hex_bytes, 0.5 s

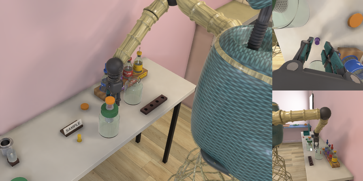R -31 1110 1250, 0 100 -1, -53 0 85, 37. Base. Camera 1197, 5 63 77, 100 -8 0

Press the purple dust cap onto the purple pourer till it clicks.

8177E5834800800800AB4800800800
